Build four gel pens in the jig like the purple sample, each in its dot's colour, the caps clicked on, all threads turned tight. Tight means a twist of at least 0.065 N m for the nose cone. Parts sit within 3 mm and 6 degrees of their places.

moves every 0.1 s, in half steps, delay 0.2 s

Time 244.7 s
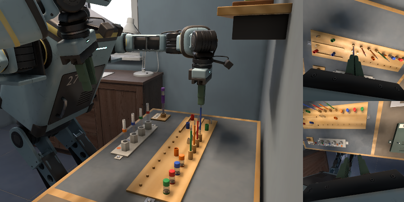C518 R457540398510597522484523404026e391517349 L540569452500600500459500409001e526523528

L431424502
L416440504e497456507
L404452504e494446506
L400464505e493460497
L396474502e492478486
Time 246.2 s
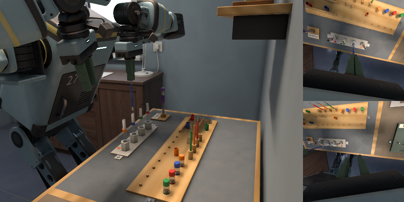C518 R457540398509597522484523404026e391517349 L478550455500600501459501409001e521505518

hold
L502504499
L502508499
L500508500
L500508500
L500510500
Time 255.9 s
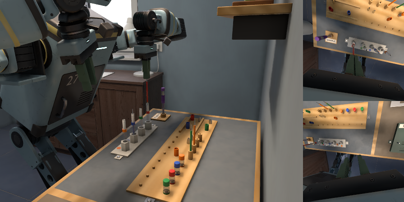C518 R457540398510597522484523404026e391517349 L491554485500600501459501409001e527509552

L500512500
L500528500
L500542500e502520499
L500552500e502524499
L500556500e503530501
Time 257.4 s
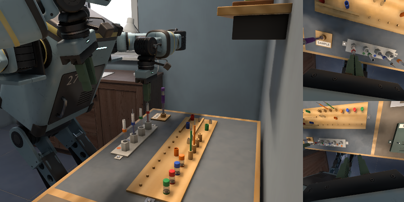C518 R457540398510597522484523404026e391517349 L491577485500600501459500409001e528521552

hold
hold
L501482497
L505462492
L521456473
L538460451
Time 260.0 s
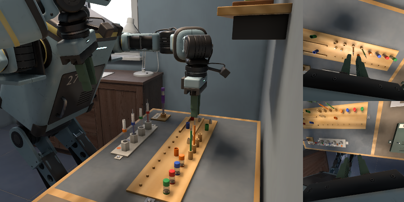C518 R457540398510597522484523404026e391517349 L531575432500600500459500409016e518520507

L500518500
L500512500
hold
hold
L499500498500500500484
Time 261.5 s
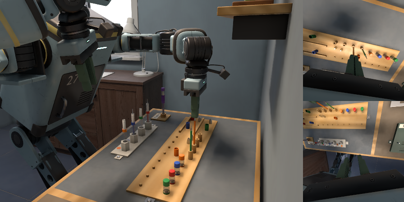C518 R457540398509597522484523404026e391517349 L531574432500600501459501409001e518521507

L459414506
L437426508
L418438512
L410452513e501470509
L405462513e495468503
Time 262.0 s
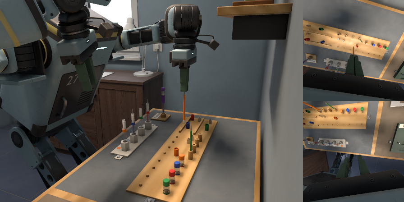C518 R457540398510597522484523404026e391517349 L520552433500600500459500409001e518509509

L398472513
L396480514
L398488513
L398496513
L404510512
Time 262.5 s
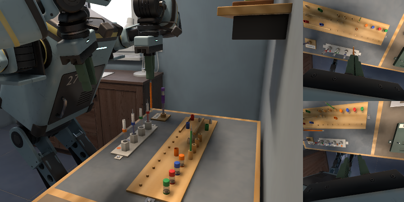C518 R457540398509597522484523404026e391517349 L492544437501600500459501409001e516503509

L417520511e488500480
L449528508e492502486
L479530504
L496520500
hold
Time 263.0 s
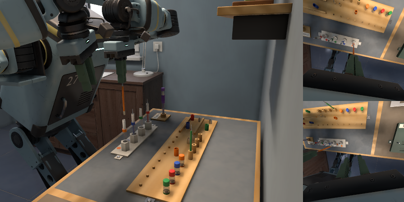C518 R456540398509597522484523404026e391518349 L472548440501600501459501409001e513502504

hold
hold
L500502500
L500506500
L500508500
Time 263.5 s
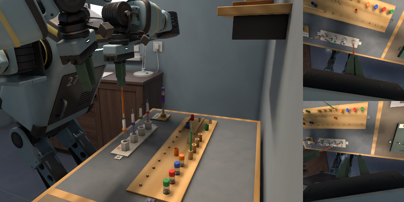C518 R457540398510597522484523404026e391518349 L472550440500600501459501409001e513503504

L500508500
L500508500
L500510500
L500510500
L500508500
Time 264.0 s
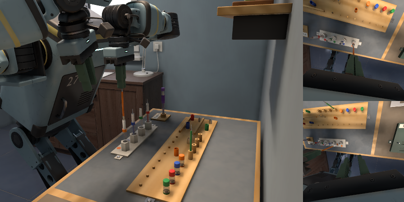C518 R457540398510597522484523404026e391518349 L472552440500600501459501409001e514504504

L500506500
hold
hold
hold
L500514500
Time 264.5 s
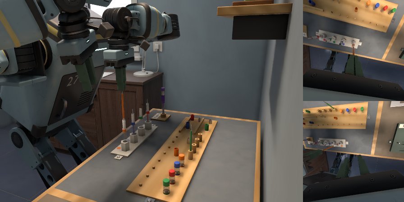C518 R457540398510597522484523404026e391518349 L472554440500600501459501409001e514505504

L500530500
L500544500
L500550500
L500556500
L500556500
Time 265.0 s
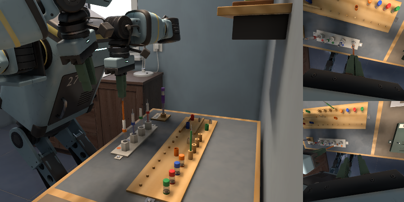C518 R457540398510597522484523404026e391518349 L472561440500600501459501409001e514509504

L498554501
L498548501
L500534500
L500522500
L500510500e500498500
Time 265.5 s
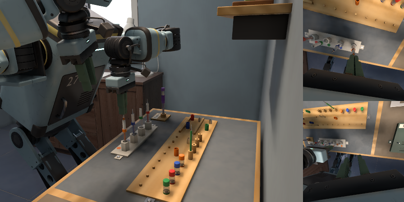C518 R457540398510597522484523404026e391518349 L471575440500600501459501409001e515517503

L500504500500500500515
L500500500
R500500500
hold
hold
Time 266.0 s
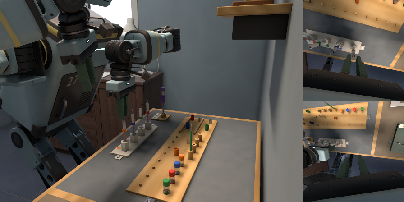C518 R457540398510597522484523404026e391518349 L471577440500600501459501409016e515518503

hold
hold
L502480499
L510462497
L535456488
L563460480
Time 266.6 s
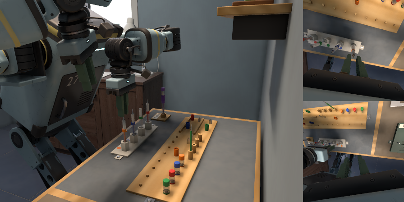C518 R457540398509597522484523404026e391518349 L472574440500600500459500409016e515517503

L587470473
L597482467e503490510
L600492465
L603500465
L601508466
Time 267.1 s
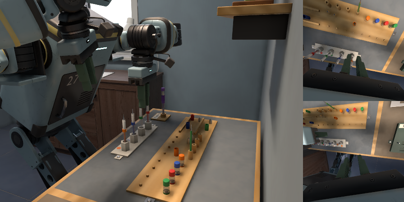C518 R457540398509597522484523404026e391517349 L490566434500600501459500409016e516513506

L601512466
L595520468
L583528471
L559532478e481512472
L532532487
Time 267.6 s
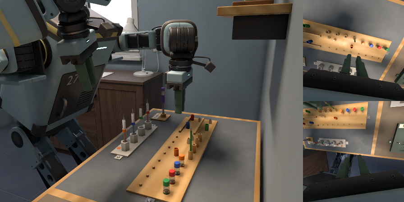C518 R457540398509597522484523404026e391517349 L520569424499600501459500409016e514516501

L513518494
hold
hold
hold
L500510500
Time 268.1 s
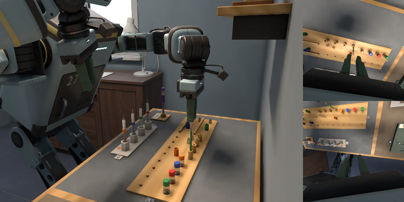C518 R457540398510597522484523404026e391517349 L526574421500600500459500409016e511519497

L500518500
L500524500
L500522500
L499518498
L499512498
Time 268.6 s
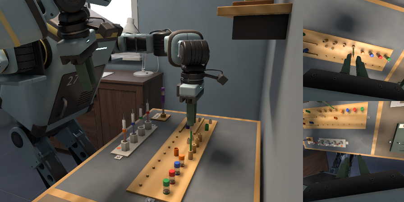C518 R457540398509597522484523404026e391517349 L526578421500600500459500409016e511521497

hold
hold
L501500502500500500484
hold
L500500500
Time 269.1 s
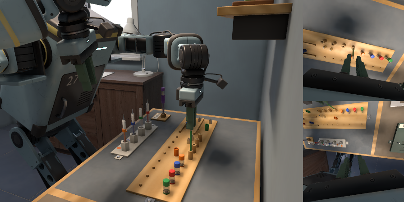C518 R457540398510597522484523404026e391517349 L526580421500600500459500409016e511523497

hold
hold
hold
L500478500
L500454500
L500432500
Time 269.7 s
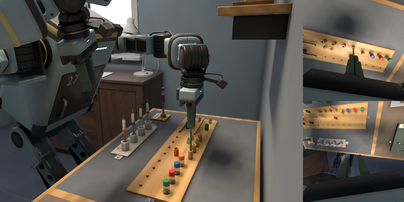C518 R457540398510597522484523404026e391517349 L526580421500600500459500409001e511523497

L496420505
L484412519e511444522
L468416536
L453426554
L443442568
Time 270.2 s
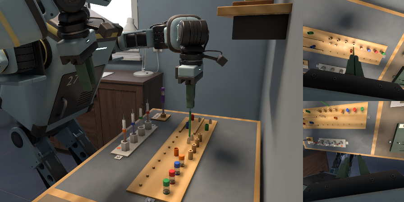C518 R457540398510597522484523404026e391517349 L525562423500600500459500409001e512512499

L438454575
L433464578e526478566
L431474582e522476566
L429482583e519486561
L429490583e515492556
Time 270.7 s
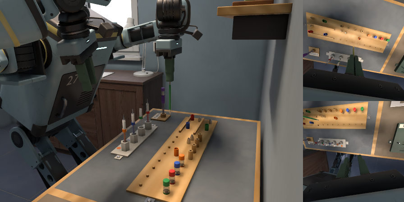C518 R457540398510597522484523404026e391517349 L509546441501600500459500409001e520503517

L430498580
L434508576
L442522566
L461532543
L484532519
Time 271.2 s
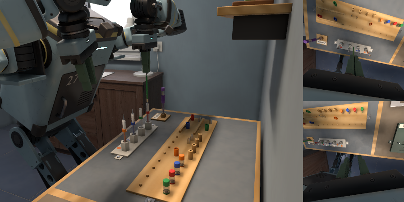C518 R457540398510597522484523404026e391517349 L490544464501600500459501409001e524501532

L494522506
hold
hold
hold
L500502500
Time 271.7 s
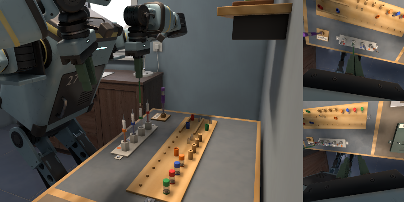C518 R457540398509597522484523404026e391517349 L485550470500600500459501409001e525504535

L502506499
L500510500
L500510500
L500508500
L500508500
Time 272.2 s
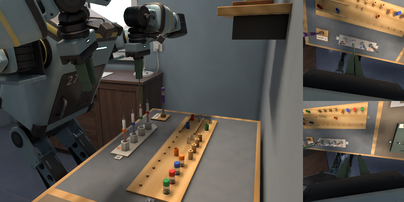C518 R457540398510597522484523404026e391517349 L485551470500600501459501409001e525504535

L500510500
L500510500
L500506500
hold
hold
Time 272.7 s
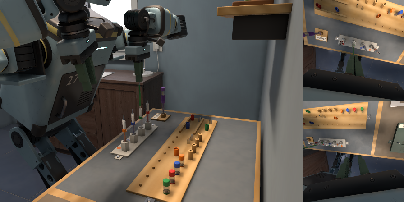C518 R457540398510597522484523404026e391517349 L485554470500600501459501409001e526506534

L500514500
L500528500
L500542500
L500552500
L501556502e503524501
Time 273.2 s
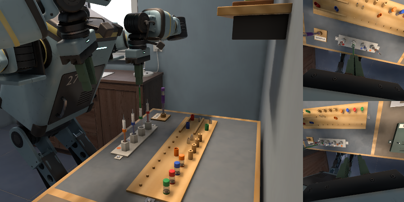C518 R457540398510597522484523404026e391517349 L485557470500600501459501409001e526508534

L500556500
L500552500
L500546500
L500534500
L500522500
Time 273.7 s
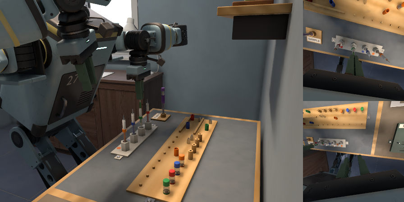C518 R457540398510597522484523404026e391517349 L485572470500600501459501409001e527516534

L500510500
L500504500500500500515
L500500500
hold
hold
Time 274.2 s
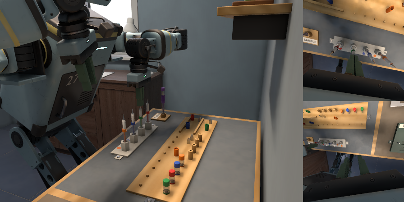C518 R457540398510597522484523404026e391517349 L485577470500600501459500409001e527519534

hold
hold
L501482502
L507464503
L525462515
L549470531500500500510
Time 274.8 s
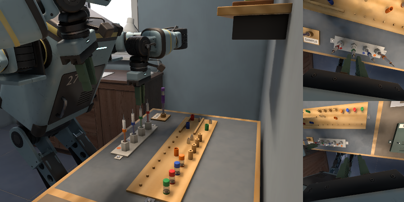C518 R457540398509597522484523404026e391517349 L485575470500600501459501409016e527518534

L569482544
L582494551
L587506555e498504588
L587514555e493508581
L586520553e490512576
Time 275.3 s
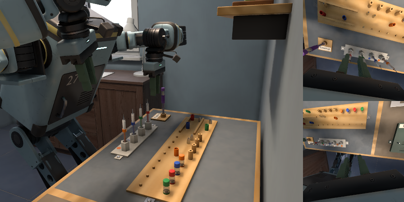C518 R457540398510597522484523404026e391517349 L502569480500600500459500409026e528516550

L583526552e488514568
L581532552
L580538550
L579546548
L571554543
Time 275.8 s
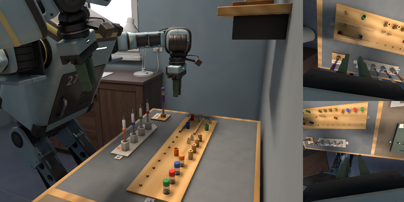C518 R457540398510597522484523404026e391517349 L525576495499600500459500409026e525519571

L558566537
L545568528
L527556517e498514504
L510540505e500506500
L503520501e501506497
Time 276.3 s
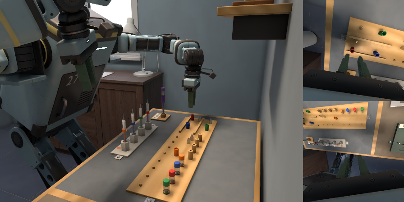C518 R457540398510597522484523404026e391517349 L541593505499600500459500409026e522527579

Le498508501
hold
L500500500
L500504500
L499512498
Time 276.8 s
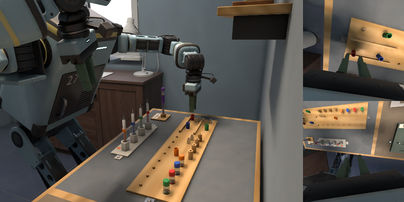C518 R457540398510597522484523404026e391517349 L542597505499600500459500409026e522529579

L499520498
L500526500
L503528501
L500522500
L500514500
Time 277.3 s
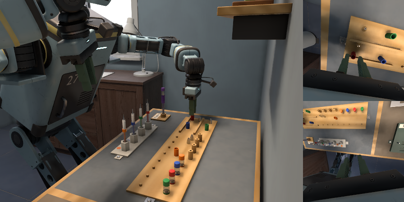C518 R457540398510597522484523404026e391517349 L542601505499600500459500409026e522530578

L500506500
L500502500
L500500500500500500483
hold
hold
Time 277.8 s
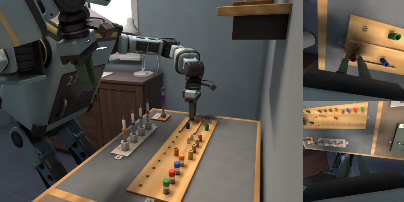C518 R457540398510597522484523404026e391517349 L542604505499600500459500409024e522532578

hold
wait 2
L500480500
L497458499
L491436496e501466506
L484420493
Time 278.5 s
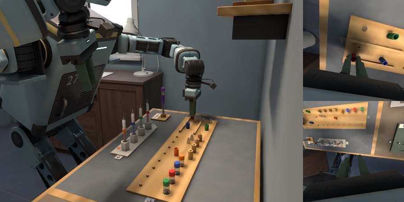C518 R457540398509597522484523404026e391517349 L542601505500600500459500409015e522532578

L472410489
L460412485
L450416479
L442422474e506462480
L433430471e508462474
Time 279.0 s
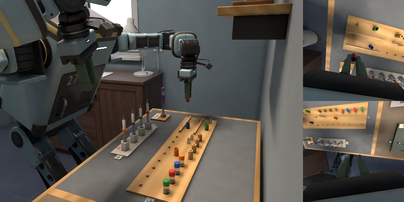C518 R457540398509597522484523404026e391517349 L534579502500600500459500409015e522522579

L427440469e508468471
L422448468e509472462
L418456466e510470454
L412470463
L412484463
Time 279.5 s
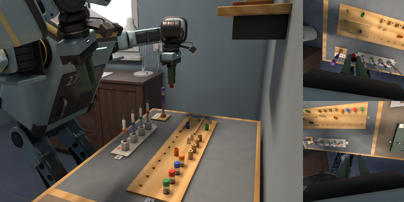C518 R457540398509597522484523404026e391517349 L515561494500600501459501409015e524513572

L418508466
L428530471
L453550480
L475560490
L492554498
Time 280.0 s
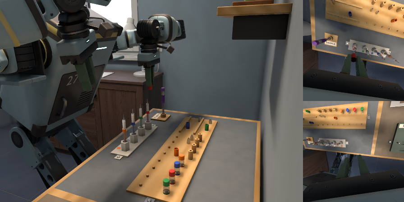C518 R457540398509597522484523404026e391517349 L493563485500600501459501409015e527510555

L500540500e501518497
L500520500
hold
hold
hold
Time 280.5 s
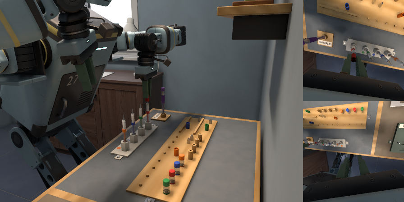C518 R457540398509597522484523404026e391517349 L491573484500600501459500409015e528516552

L501502502
L503508501
L500512500
L500512500
L500510500
L500510500
L500510500
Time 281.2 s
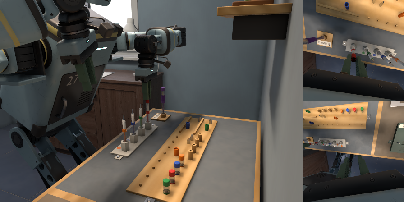C518 R457540398510597522484523404026e391517349 L491575485500600501459500409015e528517552

L500512500
L500512500
L500510500
L500510500
L500512500
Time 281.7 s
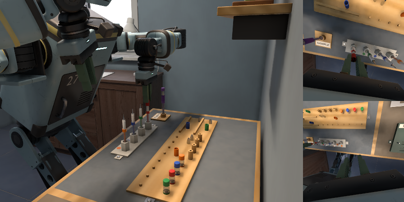C518 R457540398510597522484523404026e391517349 L491578485500600501459500409015e528519552

L500512500
L500510500
L500510500
L500512500
L500512500
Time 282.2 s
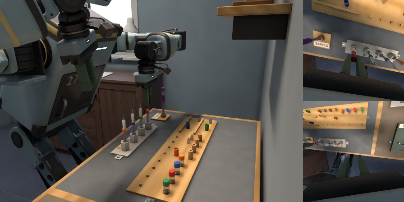C518 R457540398510597522484523404026e391517349 L491581485500600501459500409015e528521552

L500510500
L500508500
hold
hold
hold
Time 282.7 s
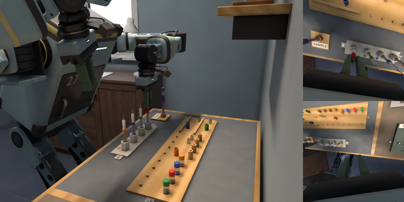C518 R457540398510597522484523404026e391517349 L491584485500600501459500409015e528523552

L500502500500500500511
hold
hold
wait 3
L500478500
L502456499
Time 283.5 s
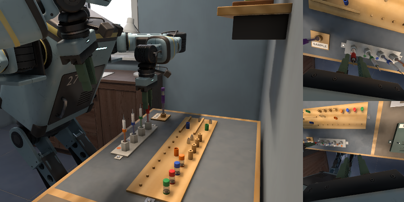C518 R457540398510597522484523404026e391517349 L491585485500600501459500409026e528523552

L504442500e499460505
L513440499
L541454494
L571474490
L593490488
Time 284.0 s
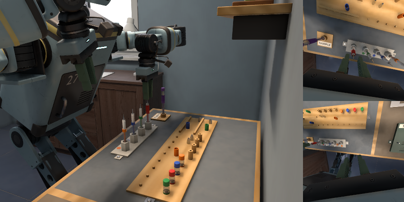C518 R457540398510597522484523404026e391517349 L493573484500600500459500409026e528515553

L603504489
L605518488e500506507
L604526486
L602532487
L598542487
